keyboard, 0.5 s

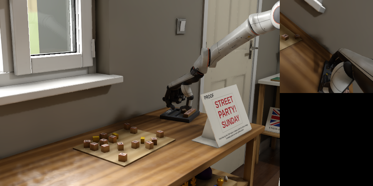R 184 413 1511, 0 100 -2, -82 1 57, 12, tips 25 43 154, 25 91 156, 9 62 105, -14 57 93, -30 55 85. Base. Camera 1218, 0 21 98, 100 -1 0

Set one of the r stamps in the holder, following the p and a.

> a43 r1 s108 i1 e8 x1
